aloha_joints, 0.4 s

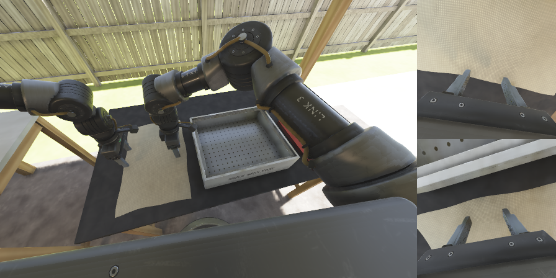R joints 103 -15 -116 81 -63 17 93, 477 81 44, 0 0 -100, -100 -8 0, 70. L joints 110 38 -127 118 -62 3 -101, 461 289 44, 0 0 -100, -100 -8 0, 70. Torso joints 687. Base. Head -8 53. Camera 124 -10 555, 59 -8 -80, -14 -99 0
[1.913, 0.670, -2.216, 2.054, -1.074, 0.049, -1.756, 0.64, 1.795, -0.266, -2.019, 1.410, -1.101, 0.295, 1.619, 0.64, 0.687, 0.000, 0.000, 0.000, -0.139, 0.926]

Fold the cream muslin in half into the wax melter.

[1.836, 0.663, -2.227, 2.027, -1.041, -0.015, -1.774, 0.64, 1.729, -0.278, -2.054, 1.383, -1.078, 0.245, 1.608, 0.64, 0.687, 0.000, 0.000, 0.000, -0.140, 0.926]
